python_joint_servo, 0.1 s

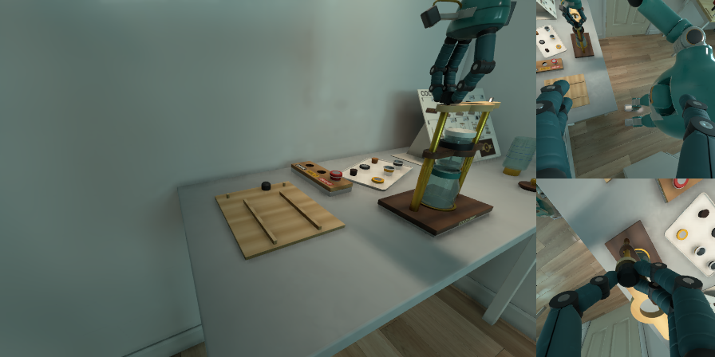R joints 86 66 -52 62 85 -104 28, 570 -409 1032, 0 0 -100, 97 -23 0, 16, tips 0 -16 144, 12 18 146, -12 16 146. L joints 112 55 -29 77 -49 107 -101, 380 85 1381, -16 -67 -72, -98 5 17, 126, tips 0 75 145, 12 -74 147, -12 -74 147. Torso joints 468. Base. Head -9 24. Camera 199 -14 1052, 90 -14 -41, -15 -99 0
right.servo_j([1.500, 1.153, -0.908, 1.082, 1.487, -1.813, 0.484])
right.gripper.move(0.016)
right.move_thumb(0.000, -0.016, 0.144)
right.move_index(0.012, 0.018, 0.146)
right.move_middle(-0.012, 0.016, 0.146)
left.servo_j([1.950, 0.956, -0.500, 1.343, -0.852, 1.864, -1.756])
left.gripper.move(0.126)
left.move_thumb(0.000, 0.075, 0.145)
left.move_index(0.012, -0.074, 0.147)
left.move_middle(-0.012, -0.074, 0.147)
torso.move(0.468)
base.move(0.000, 0.000, 0.000)
head.move(-0.150, 0.419)

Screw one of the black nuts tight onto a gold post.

right.servo_j([1.506, 1.157, -0.913, 1.090, 1.493, -1.812, 0.960])
right.gripper.move(0.001)
right.move_thumb(0.000, -0.006, 0.140)
right.move_index(0.012, 0.007, 0.142)
right.move_middle(-0.012, 0.007, 0.142)
left.servo_j([1.953, 0.957, -0.499, 1.345, -0.851, 1.864, -1.754])
